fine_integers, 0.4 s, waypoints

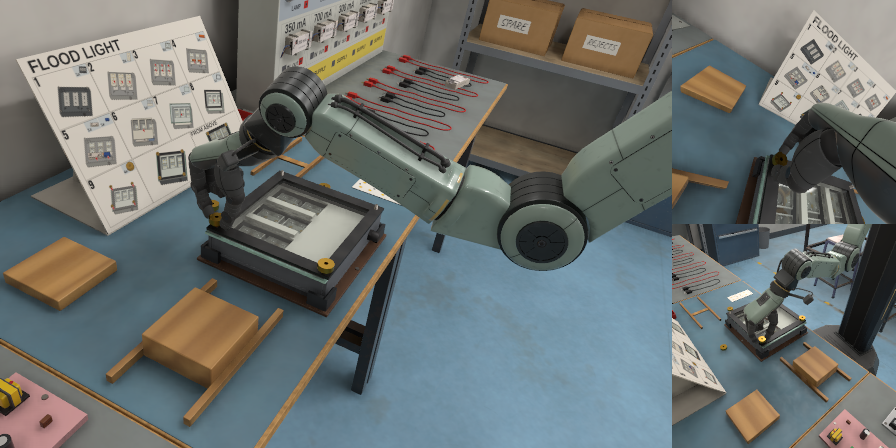R 732 187 83, 0 0 -100, 100 -8 0, 9, tips 19 36 148, 21 75 150, 8 53 81, -14 49 73. Base. Camera 219 690 576, 42 -71 -57, -81 -58 13
73190,18724,8306,23098,21261,1,857,1901,3641,14799,2083,7504,14976,822,5311,8147,-1361,4889,7304,0,0,0

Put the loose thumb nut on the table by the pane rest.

73196,18727,8595,23099,21260,1,0,2028,4986,14442,2279,6143,14572,824,5310,7719,-1365,5070,6847,-5,0,4
